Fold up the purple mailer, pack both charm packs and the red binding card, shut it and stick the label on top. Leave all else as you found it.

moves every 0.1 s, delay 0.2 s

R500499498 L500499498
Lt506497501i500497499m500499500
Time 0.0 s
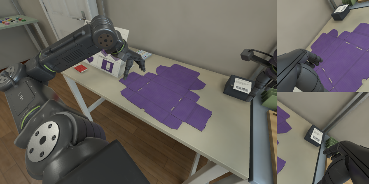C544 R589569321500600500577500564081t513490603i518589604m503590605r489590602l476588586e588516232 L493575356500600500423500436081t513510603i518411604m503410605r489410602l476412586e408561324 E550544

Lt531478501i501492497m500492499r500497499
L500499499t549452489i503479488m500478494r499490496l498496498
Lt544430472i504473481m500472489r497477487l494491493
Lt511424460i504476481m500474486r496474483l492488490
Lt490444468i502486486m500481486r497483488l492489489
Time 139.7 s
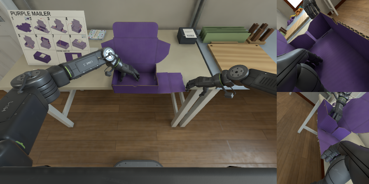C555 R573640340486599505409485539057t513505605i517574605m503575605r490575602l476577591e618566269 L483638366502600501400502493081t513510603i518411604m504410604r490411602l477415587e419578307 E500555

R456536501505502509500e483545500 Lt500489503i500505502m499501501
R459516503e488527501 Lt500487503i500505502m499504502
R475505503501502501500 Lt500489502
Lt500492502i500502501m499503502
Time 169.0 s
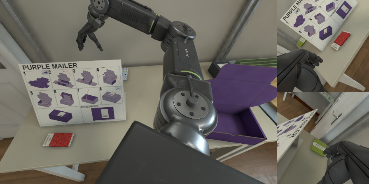C548 R444577386503600498401503513081t513490603i518589604m503589606r489589602l477585587e531552356 L370603258499600494481493402081t513510603i517412604m503411605r490411602l476413586e393559170 E438549

R519558543501505494500e491509502
R520560539501504495500e491510501
R520562536501503495500e487512501
R522564531501503496500
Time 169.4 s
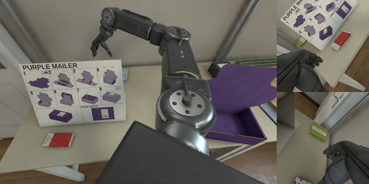C548 R451600403511599497402511519081t513490603i518589604m503589606r489589602l477585587e529556356 L370603258499600494481493402081t513510603i517412604m503411605r490411602l476413586e393559170 E438549

R522564527501503496500
R520555519
R516544512
R510526505
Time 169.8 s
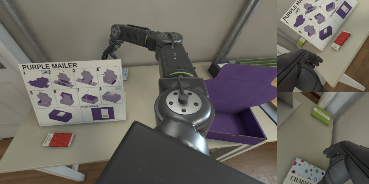C548 R457618411514599496403515521081t513490603i518589604m503589606r489589602l477585587e524561356 L370602258499600494481493402081t513510603i517412604m503411605r490411602l476413586e393559170 E438549

hold
R502502499
hold
hold
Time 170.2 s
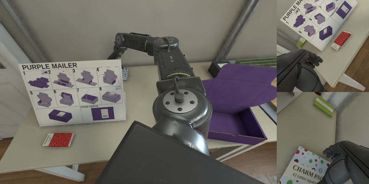C548 R460625413515599497404515522081t513490603i518589604m503589606r489589602l477585587e524563356 L370602258499600494481493402081t513510603i517412604m503411605r490411602l476413586e393559170 E438549

hold
hold
R500498497
hold
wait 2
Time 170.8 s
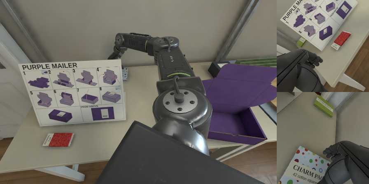C548 R460625413515599497404515522081t513490603i518589604m503589606r489589602l477585587e524563356 L370602258499600494481493402081t513510603i517412604m503411605r490411602l476413586e393559170 E438549

R486503494
R475508491499501499500
R474518491
R485526494
R496528497
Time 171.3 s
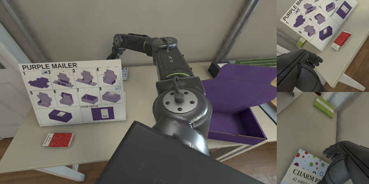C548 R454627411515599496404516522081t513490603i518589604m503589606r489589602l477585587e519565356 L370602258499600493481493402081t513510603i517412604m503411605r490411602l476413586e393559170 E438549

R501524498
R501517499
R502511499
R507505499
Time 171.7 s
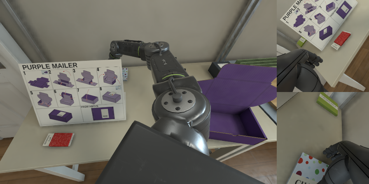C548 R452636410516599496404516522081t513490603i518589604m503589606r489589602l477585587e516569356 L371602258499600494481493402081t513510603i517412604m503411605r490411602l476413586e393559170 E438549

R514502499
R522501502
R527501507
R534501511500501499500
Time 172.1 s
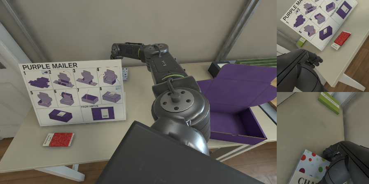C548 R455638411515599497404515522081t513490603i518589604m504592605r489589602l477585587e519569356 L371603258499600494481494402081t513510603i517412604m503411605r490411602l476413586e393559170 E438549

R541501513500505499500m499496501e518495500
R549501510500517499500m499495501e533488499
R553501505499530499500
R555501498499539499500m499494501
